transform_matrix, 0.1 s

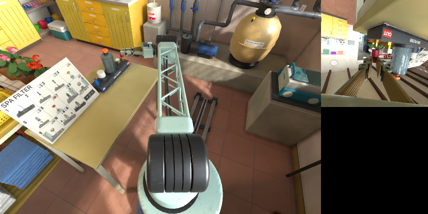R 749 -788 921, 86 51 0, -51 86 1, 14. Base. Camera 10 140 1623, 25 -57 -78, -92 -40 0
matrix: -0.006 -0.507 0.862 0.749 0.005 0.862 0.508 -0.788 -1.000 0.007 -0.002 0.921; gripper: 0.014
base: 0.000 0.000 0.000

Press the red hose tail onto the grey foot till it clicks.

matrix: 0.007 -0.500 0.866 0.750 0.002 0.866 0.500 -0.788 -1.000 -0.002 0.007 0.916; gripper: 0.009
